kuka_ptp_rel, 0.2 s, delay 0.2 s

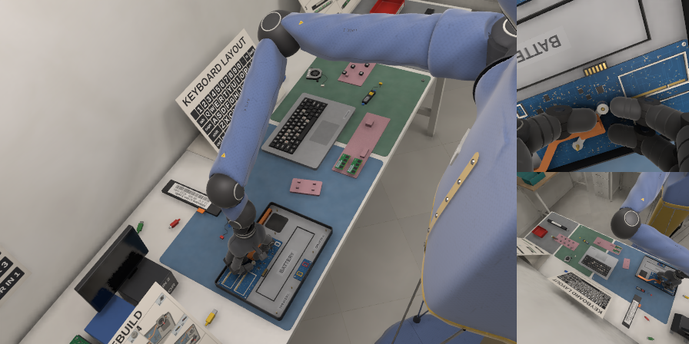R joints 81 17 -112 104 -69 -18 122, 629 26 25, 6 -2 -100, 58 82 2, 12, tips 0 -18 158, 15 16 161, -15 16 160. Torso joints 820. Base. Camera 207 581 1239, 33 -55 -77, -92 -35 -14

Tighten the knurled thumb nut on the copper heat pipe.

PTP_REL {A1 0.81, A2 0.04, A3 -1.12, A4 0.16, A5 2.07, A6 0.85, A7 -18.81}
